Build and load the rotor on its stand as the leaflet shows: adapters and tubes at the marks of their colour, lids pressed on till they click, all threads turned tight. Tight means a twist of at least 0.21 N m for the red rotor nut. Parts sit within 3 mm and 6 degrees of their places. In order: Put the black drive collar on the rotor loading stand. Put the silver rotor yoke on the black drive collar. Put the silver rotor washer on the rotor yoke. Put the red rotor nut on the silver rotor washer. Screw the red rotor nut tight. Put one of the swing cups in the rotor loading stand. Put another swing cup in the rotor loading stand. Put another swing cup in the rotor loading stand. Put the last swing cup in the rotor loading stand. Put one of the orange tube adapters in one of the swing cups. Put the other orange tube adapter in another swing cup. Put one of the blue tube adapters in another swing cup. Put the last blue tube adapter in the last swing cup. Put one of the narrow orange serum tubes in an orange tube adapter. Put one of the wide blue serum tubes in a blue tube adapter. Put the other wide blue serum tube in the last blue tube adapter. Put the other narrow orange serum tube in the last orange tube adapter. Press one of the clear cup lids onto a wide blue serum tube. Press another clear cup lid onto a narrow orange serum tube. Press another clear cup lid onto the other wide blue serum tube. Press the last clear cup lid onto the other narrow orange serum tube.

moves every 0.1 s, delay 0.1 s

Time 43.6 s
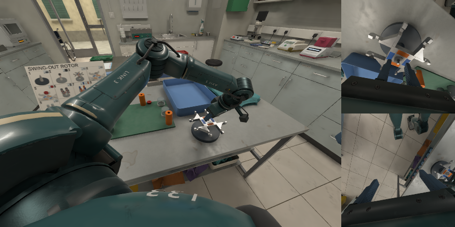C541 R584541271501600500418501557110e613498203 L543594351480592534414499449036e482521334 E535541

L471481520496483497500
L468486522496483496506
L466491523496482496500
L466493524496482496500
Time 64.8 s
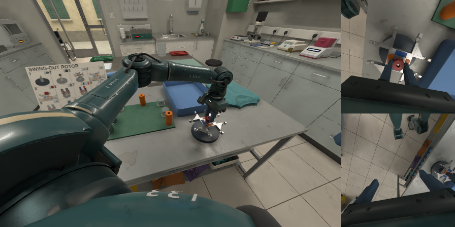C541 R584542271501600500418501557110e613499203 L544597351501600500467500594029e469532340 E535541

hold
L500500500500500501513
hold
hold
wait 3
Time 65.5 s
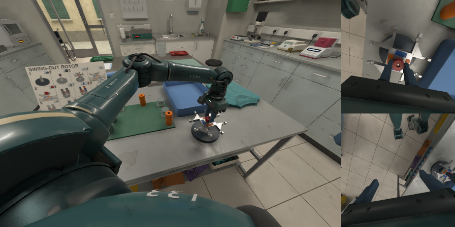C541 R584542271501600500418501557110e613499203 L544597351500600500467500594029e470532340 E535541

L500500500501498500500
L500500500501489500500
L500500501500478500500
L500500501500464500500
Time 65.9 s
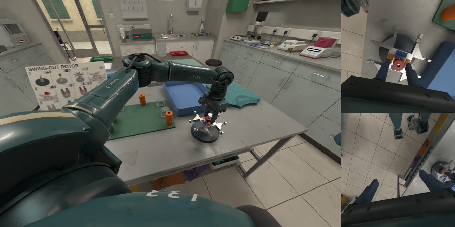C541 R584542271501600500418501557110e613499203 L544597351500600501461499592042e470532340 E535541

L500500500500453500500e502496499
L500500499500448499500
L500500500500447499500
L499500500500447500500
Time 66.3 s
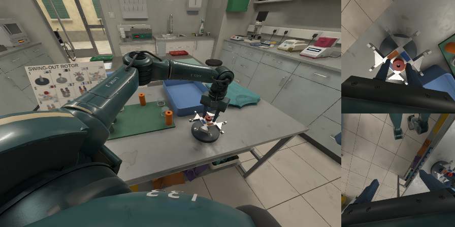C541 R584541271501600500418501557110e613498203 L544596351500600500414500551042e470530340 E535541

L500500500500447500500e501495499
L500500500501447499500
L500500500501447499500
L500500500500448500500
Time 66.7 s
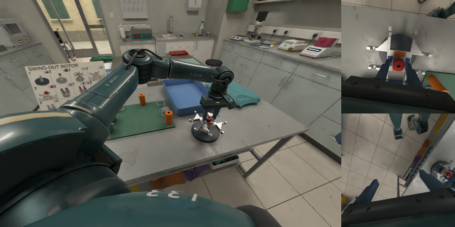C541 R584541271501600500418501557110e613498203 L544596351500600500403500474042e470529339 E535541

L500500500500447500500
L500500500500448499500e501493499
L500500500500447499500
L500500500500447500500
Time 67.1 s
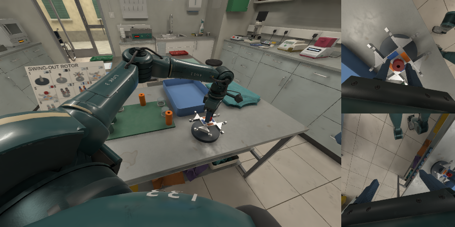C541 R584541271501600500418501557110e613498203 L544596351500600500450500414042e471527339 E535541

L500500500500447500500
L500500500501448500500
L500500500501448499500
L500500500500447499500e501492498
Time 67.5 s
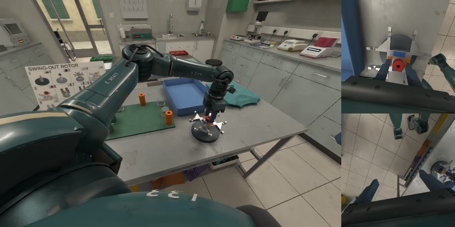C541 R584541271501600500418501557110e613498203 L544596351499600500525500403042e471526339 E535541

L500500500500448500500
L501499500500447500500
L500500500500447500500
L499500500501447500500
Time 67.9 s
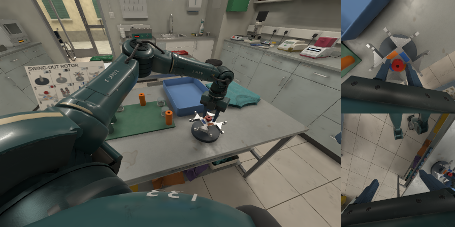C541 R584541271501600500418501557110e613498203 L544596351500600500586500449042e472523338 E535541

L500500500501447500500
L500500500500448499500
L500500500500447499500
L500499500500448500500
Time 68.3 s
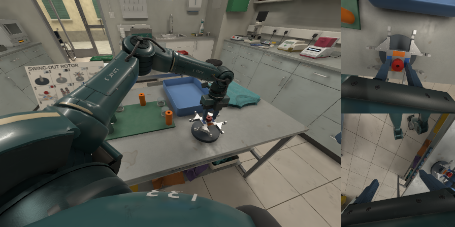C541 R584541271501600500418501557110e613498203 L543596351500600500597500526042e472521337 E535541

L500500500500449500500e505490496
L500500500500458500500
L500500500500470500500
L500500500500484500500
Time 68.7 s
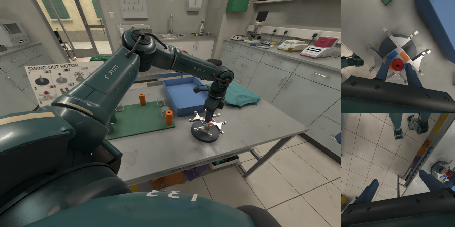C541 R584541271501600500418501557110e613498203 L544596351500600500556500583042e474517336 E535541

hold
hold
L500500500500500500460
L500500500500500500460
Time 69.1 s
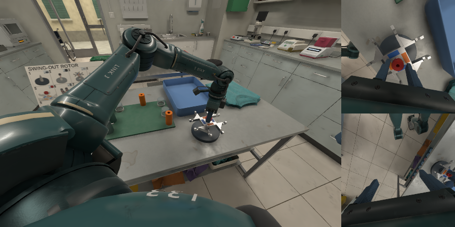C541 R584541271501600500418501557110e613498203 L544596351500600500543500590042e474517336 E535541

L500500500500500500461
hold
hold
hold
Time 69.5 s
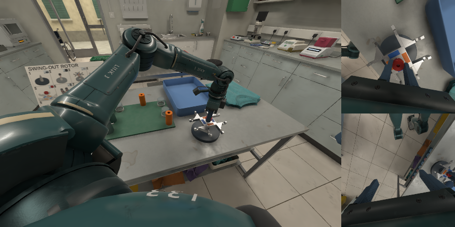C541 R584541271501600500418501557110e613498203 L544596351500600500543500590029e474517336 E535541

L501500501501502500500
L501500501500511500500
L500500501500523500500
L500500501500537500500
L500500501500548500500
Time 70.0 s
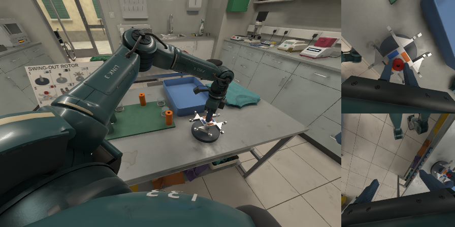C541 R584541271501600500418501557110e613498203 L544596351500600500557500582029e474518336 E535541

L501500501500552500500
L501500501500553500500
L501500501500553500500
L501500501500554501500
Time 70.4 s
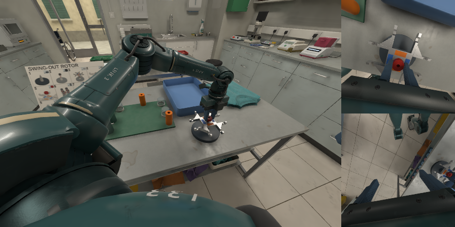C541 R584541271501600500418501557110e613498203 L544596351500600500597500523029e472521337 E535541

L501500501500553501500
L501500501500553501500
L501500501500553501500
L501500501500554501500e501502500
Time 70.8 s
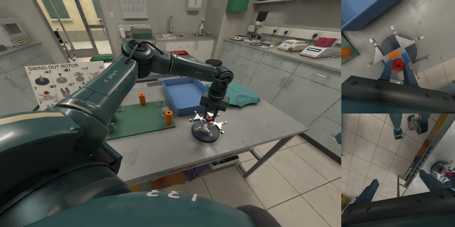C541 R584541271501600500418501557110e613498203 L543596351500600500585500447029e471524338 E535541

L501500501500554501500
L501500501500553501500
L501501501500553501500
L501501501500553501500
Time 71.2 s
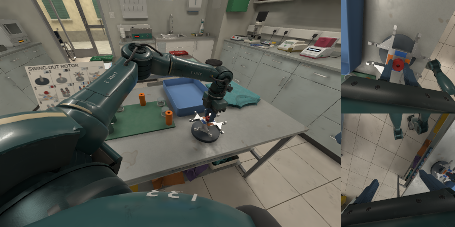C541 R584541271501600500418501557110e613498203 L543596351500600500531500405029e471526339 E535541

L501501501501553501500
L501501500500553501500
L501501500500554501500
L501501500500554500500e501500500
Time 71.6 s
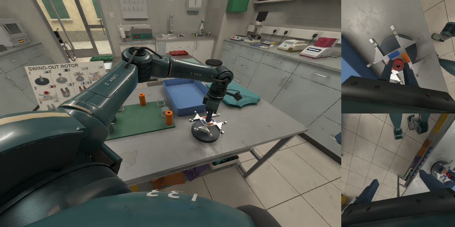C541 R584541271501600500418501557110e613498203 L543596351500600500447500415029e470528339 E535541

L501501500500553501500
L501501500500553501500
L501501500500554501500
L501501500500553501500
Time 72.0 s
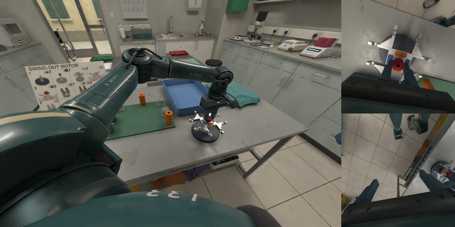C541 R584541271501600500418501557110e613498203 L544596351500600500405500468029e470529339 E535541

L501501500500553501500
L500501500500553501500
L500501500500554501500
L500501500500552501500
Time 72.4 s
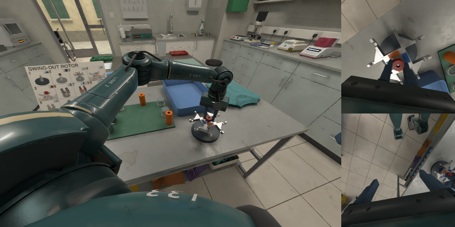C541 R584541271501600500418501557110e613498203 L544596351501600500415500553029e470531340 E535541

L500501500500542501500
L500501500500530501500
L500501500501516501500
L500501500501506501500
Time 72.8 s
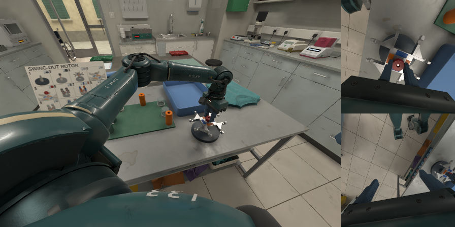C541 R584541271501600500418501557110e613498203 L544597351501600500463501593029e469532340 E535541

hold
hold
L500501500501500501513
hold
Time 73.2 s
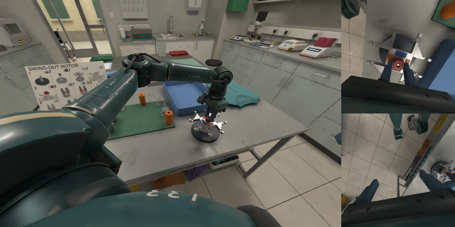C541 R584541271501600500418501557110e613498203 L544597351501600500468500595029e469533340 E535541

hold
L500499501
L500499501500498500500
L500500500500489500500e501495499
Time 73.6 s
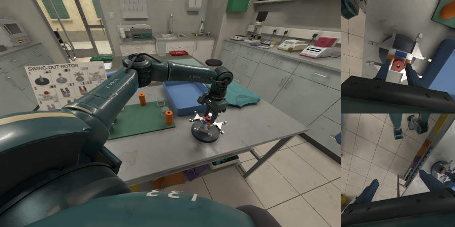C541 R584541271501600500418501557110e613498203 L544597351500600501468499595042e469532340 E535541

L500500500500477500500
L501499500500463500500
L500499500500453500500
L500500500500448500500
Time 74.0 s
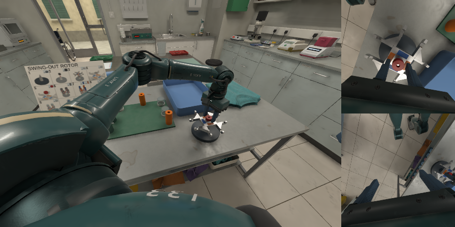C541 R584541271501600500418501557110e613498203 L544596351500600500446500584042e470530340 E535541

L500501500500447499500
L500501500500447499500
L499500500500447500500
L500499500500447500500e501493499
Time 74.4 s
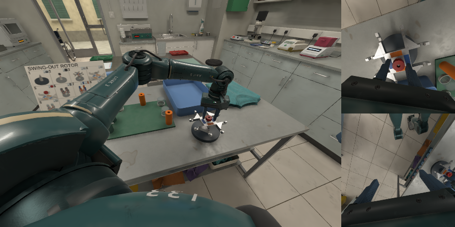C541 R584541271501600500418501557110e613498203 L544596351500600500403500524042e470530339 E535541

L500500500501448500500
L500500500501448499500
L500500499500447499500
L500499500500447499500
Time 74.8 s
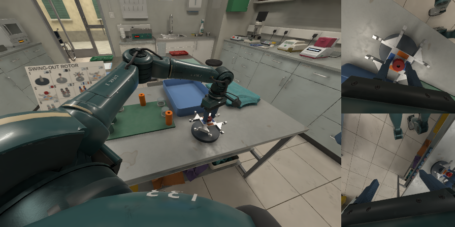C541 R584541271501600500418501557110e613498203 L544597351499600501415500448042e470529339 E535541

L500500500500448500500
L500501500500447500500e502493498
L500500500501448500500
L501499500501447499500
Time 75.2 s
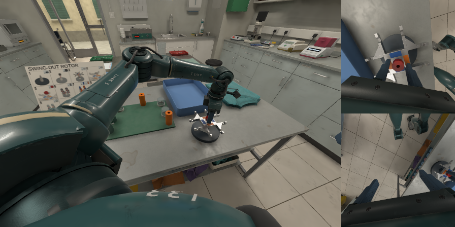C541 R584541271501600500418501557110e613499203 L544597351500600500476500403042e471527339 E535541

L500500500500447499500
L500500500500447500500
L500500500500448500500
L500500500500447499500
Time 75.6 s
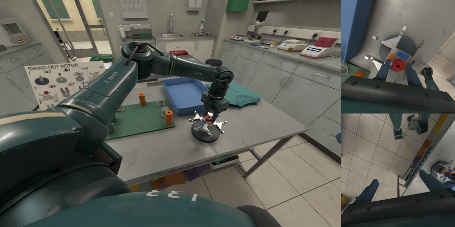C541 R584541271501600500418501557110e613498203 L544596351500600500560500420042e471525338 E535541

L500500500500447499500e502494499
L500500500500447500500
L500500500501448500500
L500500500500448500500
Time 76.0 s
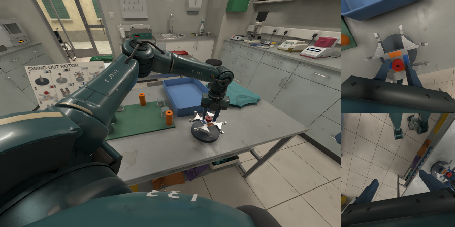C541 R584541271501600500418501557110e613498203 L544597351500600500599500487042e472523338 E535541

L500500500500448500500e503492497
L500500500500447500500
L500499500500449499500
L500500500500458500500
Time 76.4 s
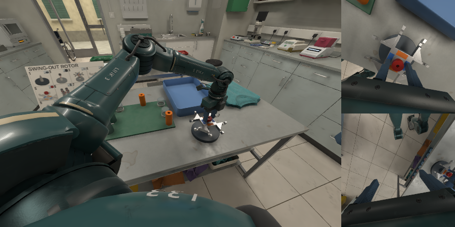C541 R584541271501600500418501557110e613498203 L544597351500600500586500552042e473520337 E535541

L500500500500470500500
L501500500500484500500
L500500500500495500500
hold
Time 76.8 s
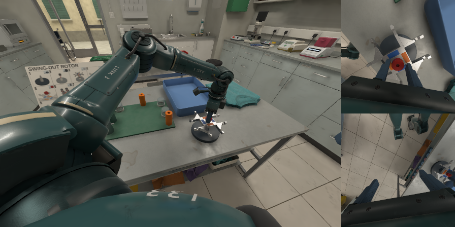C541 R584541271501600500418501557110e613498203 L544597351500600500544500590042e474518336 E535541

L499500500500500500460
L500500500500500500460
L500500500500500500462
hold
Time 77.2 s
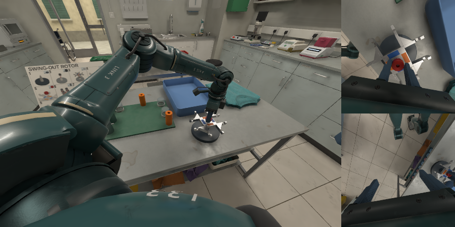C541 R584541271501600500418501557110e613498203 L543597351500600500543500590029e474518336 E535541

L501500501500502500500
L501500501500511500500
L501500501500523500500
L500500501500537500500
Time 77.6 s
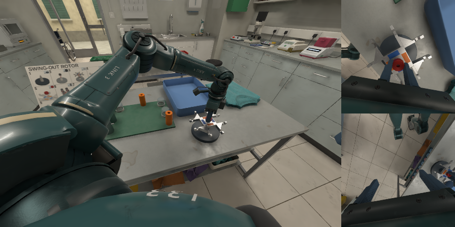C541 R584541271501600500418501557110e613498203 L544597351500600500549500587029e474519336 E535541

L500500501500547500500
L501500501500552500500
L501500501500554500500
L501500501500554501500e500505501
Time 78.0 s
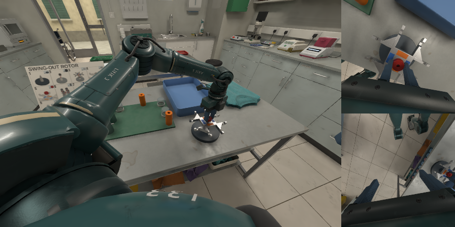C541 R584541271501600500418501557110e613498203 L543597351500600500587500550029e472521337 E535541

L501500501500554501500
L501500501500554501500
L501500501500553501500
L501500501500553501500
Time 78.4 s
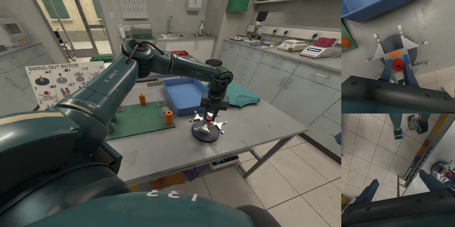C541 R584541271501600500418501557110e613498203 L544597351500600500593500464029e471524338 E535541

L501500501500554501500
L501500501500554501500e502502500
L501500501500554501500
L501500501501553501500
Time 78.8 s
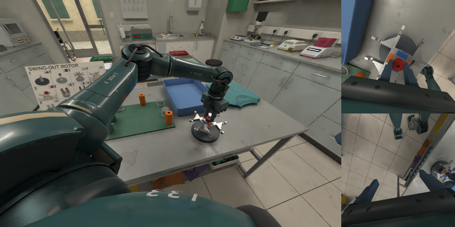C541 R584541271501600500418501557110e613498203 L543597351501600500550500413029e471526339 E535541

L501500501501553501500
L501500501501554501500
L501500501501554501500
L501500500501553501500
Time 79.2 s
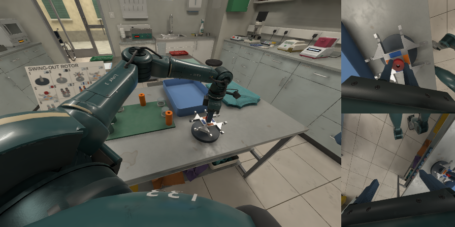C541 R584541271501600500418501557110e613498203 L543597351500600500464500407029e470528339 E535541

L501500500500554501500
L501500500500554501500
L501500500500554501500e501500499
L501500500500553501500
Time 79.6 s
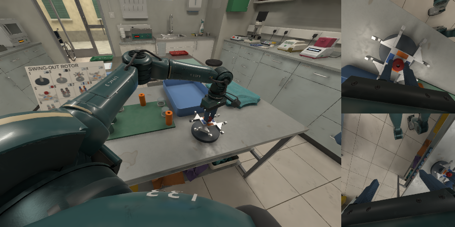C541 R584541271501600500418501557110e613498203 L543597351500600500409500459029e470530340 E535541

L501500500500554501500
L501500500500554501500
L500500500500553501500
L500500500500554501500
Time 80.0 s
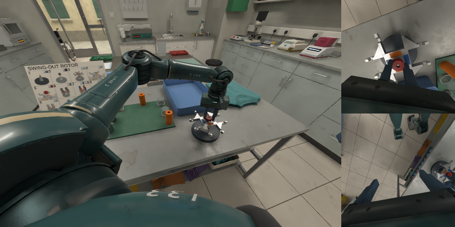C541 R584541271501600500418501557110e613498203 L544596351500600500403500526029e470530340 E535541

L500500500501552501500
L500500500501542501500
L500500500501530501500e503499500
L500500500501516501500
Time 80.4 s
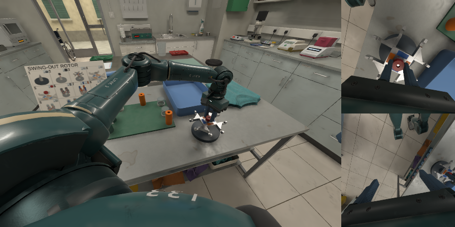C541 R584541271501600500418501557110e613498203 L544596351501600500454501589029e469532340 E535541

L500500500501506501500
hold
hold
L500500501501500501513
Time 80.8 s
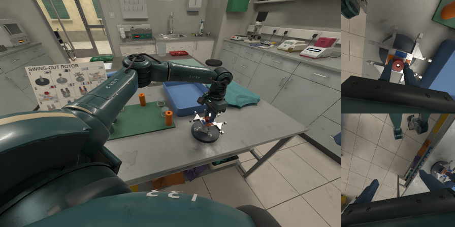C541 R584542271501600500418501557110e613499203 L544597351501600500467501594029e469533340 E535541

hold
hold
hold
L500500500500498500500
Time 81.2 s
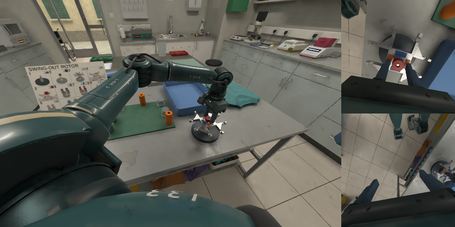C541 R584542271501600500418501557110e613499203 L544597351500600500467500594042e470533340 E535541

L500500500500489500500
L500500500500478500500
L500500500500464500500
L500500500500453500500
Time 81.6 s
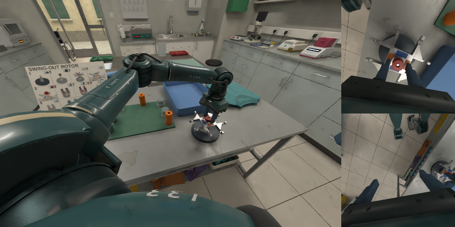C541 R584542271501600500418501557110e613499203 L544597351500600500452500588042e470532340 E535541

L500500500500448500500e501495499
L500500499501447499500
L500500500501448499500
L499500500500448500500
